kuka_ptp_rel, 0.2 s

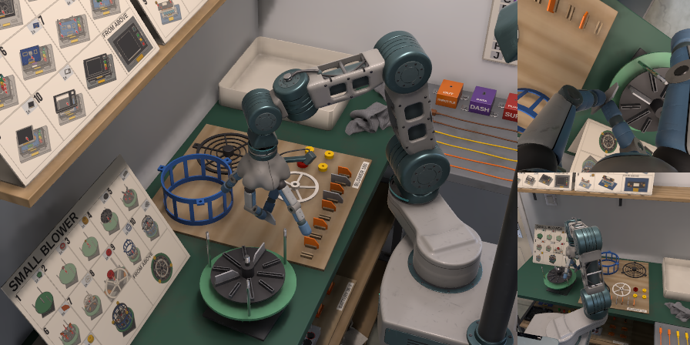R joints 50 -83 5 106 0 69 -39, 450 58 1028, -1 0 -100, 31 95 0, 0, tips 0 -9 157, 111 0 149, 0 9 157, -110 0 149. Torso joints 591. Base. Camera -26 1258 2218, 29 -71 -64, -93 -36 -2

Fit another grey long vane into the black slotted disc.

PTP_REL {A1 -7.23, A2 4.42, A3 5.58, A4 -7.42, A5 -3.26, A6 2.43, A7 10.30}
